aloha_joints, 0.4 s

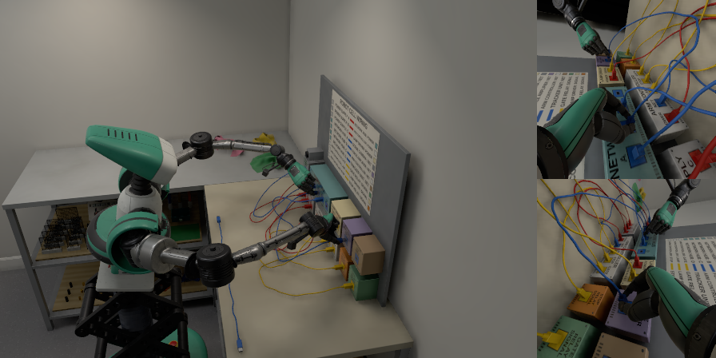R joints 116 47 -104 75 126 -39 -87, 710 -188 167, 68 -1 -74, 4 100 2, 1, tips 16 36 124, 16 59 125, 7 45 63, -10 44 56, -22 42 51. L joints 113 40 -101 70 127 -40 -90, 722 142 167, 68 -4 -73, 3 100 -3, 2, tips 16 -34 124, 16 -57 125, 6 -45 63, -10 -43 56, -22 -42 51. Torso joints 191. Base. Camera 234 -1351 1091, 18 86 -48, 98 -20 -1
[1.969, 0.704, -1.755, 1.225, 2.213, -0.698, -1.568, 0.02, 0.016, -0.034, 0.124, 0.016, -0.057, 0.125, 0.006, -0.045, 0.063, -0.010, -0.043, 0.056, -0.022, -0.042, 0.051, 2.029, 0.814, -1.824, 1.310, 2.202, -0.683, -1.523, 0.01, 0.016, 0.036, 0.124, 0.016, 0.059, 0.125, 0.007, 0.045, 0.063, -0.010, 0.044, 0.056, -0.022, 0.042, 0.051, 0.191, 0.000, 0.000, 0.000]

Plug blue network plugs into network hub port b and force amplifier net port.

[1.968, 0.701, -1.753, 1.217, 2.214, -0.698, -1.572, 0.00, 0.021, -0.069, 0.107, 0.023, -0.024, 0.106, 0.006, -0.045, 0.063, -0.010, -0.043, 0.056, -0.022, -0.042, 0.051, 2.081, 0.845, -1.886, 1.377, 2.215, -0.652, -1.502, 0.00, 0.018, 0.051, 0.119, 0.018, 0.045, 0.120, 0.007, 0.046, 0.062, -0.010, 0.044, 0.056, -0.022, 0.042, 0.050, 0.191, 0.000, 0.000, 0.000]
